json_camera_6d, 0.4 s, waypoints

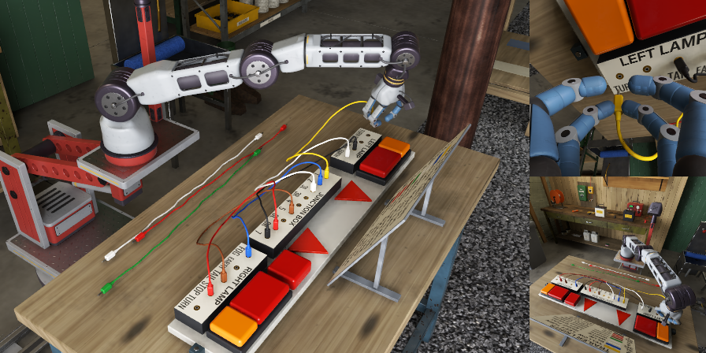R 331 -168 1624, -12 62 78, -80 40 -44, 20, tips 18 -18 131, 18 18 131, -18 11 144, -18 -11 144. Base. Camera 1807, 1 -80 -60
{"arm": {"position": [0.331, -0.168, 1.624], "rotation": [0.582, 0.676, -0.451, -0.804, 0.399, -0.440], "gripper": 0.020, "thumb": [0.018, -0.018, 0.131], "index": [0.018, 0.018, 0.131], "middle": [-0.018, 0.011, 0.144], "ring": [-0.018, -0.011, 0.144]}, "base": [0.000, 0.000, 0.000]}

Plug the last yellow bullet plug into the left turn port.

{"arm": {"position": [0.331, -0.157, 1.632], "rotation": [0.580, 0.678, -0.452, -0.806, 0.395, -0.442], "gripper": 0.020, "thumb": [0.018, -0.018, 0.131], "index": [0.018, 0.018, 0.130], "middle": [-0.018, -0.007, 0.134], "ring": [-0.018, 0.007, 0.135]}, "base": [0.000, 0.000, 0.000]}
